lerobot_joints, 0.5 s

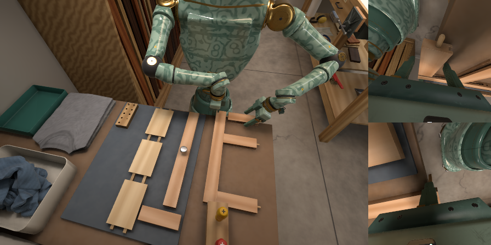R joints 77 4 -101 100 97 -99 39, 337 47 816, 0 -1 -100, -100 -3 0, 0. L joints 18 64 -39 122 98 -69 -32, 338 211 819, 3 -56 -83, 100 4 1, 72. Torso joints 316. Base. Camera 968 73 1569, -57 -17 -80, -25 97 -3
{"right_j1.pos": 76.7, "right_j2.pos": 4.1, "right_j3.pos": -101.3, "right_j4.pos": 100.3, "right_j5.pos": 97.2, "right_j6.pos": -99.0, "right_j7.pos": 38.9, "right_grip.pos": 0, "left_j1.pos": 17.9, "left_j2.pos": 64.0, "left_j3.pos": -39.2, "left_j4.pos": 122.1, "left_j5.pos": 97.6, "left_j6.pos": -68.6, "left_j7.pos": -32.0, "left_grip.pos": 65, "t1.pos": 315.7, "forward.pos": 0.0, "left.pos": 0.0, "turn_left.pos": 0.0}

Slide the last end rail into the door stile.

{"right_j1.pos": 76.7, "right_j2.pos": 4.1, "right_j3.pos": -101.3, "right_j4.pos": 100.3, "right_j5.pos": 97.2, "right_j6.pos": -99.0, "right_j7.pos": 38.9, "right_grip.pos": 0, "left_j1.pos": 16.3, "left_j2.pos": 70.3, "left_j3.pos": -36.2, "left_j4.pos": 123.0, "left_j5.pos": 103.8, "left_j6.pos": -66.2, "left_j7.pos": -36.3, "left_grip.pos": 65, "t1.pos": 315.7, "forward.pos": 0.0, "left.pos": 0.0, "turn_left.pos": 0.0}
